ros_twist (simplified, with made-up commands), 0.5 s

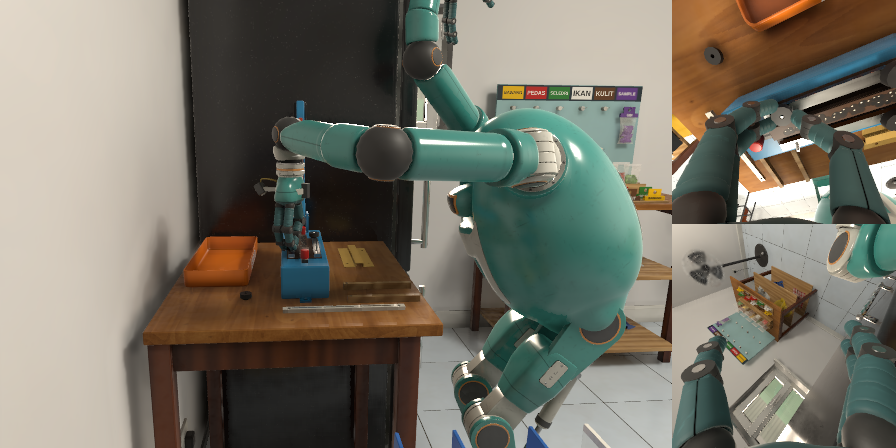R 120 -243 624, -49 -50 -71, 70 26 -66, 126, tips 0 -75 146, 12 74 147, -12 74 147. L 552 174 99, 0 1 -100, -28 -96 0, 14, tips 0 16 145, 12 -15 146, -12 -16 146. Base. Camera 386 1253 381, 6 -97 -21, -100 -7 1

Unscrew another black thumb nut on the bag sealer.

right_twist: {linear: {x: 0.000, y: 0.000, z: 0.000}, angular: {x: 0.00, y: 0.00, z: 0.00}}
right_gripper: {position: 0.126}
right_thumb: {thumb_x: 0.000, thumb_y: 0.000, thumb_z: 0.000}
right_index: {index_x: 0.000, index_y: 0.000, index_z: 0.000}
right_middle: {middle_x: 0.000, middle_y: 0.000, middle_z: 0.000}
left_twist: {linear: {x: 0.004, y: 0.002, z: 0.000}, angular: {x: 0.01, y: -0.01, z: 2.24}}
left_gripper: {position: 0.000}
left_thumb: {thumb_x: 0.000, thumb_y: 0.000, thumb_z: 0.000}
left_index: {index_x: 0.000, index_y: 0.000, index_z: 0.000}
left_middle: {middle_x: 0.000, middle_y: 0.000, middle_z: 0.000}
cmd_vel: {linear: {x: 0.000, y: 0.000}, angular: {z: 0.000}}
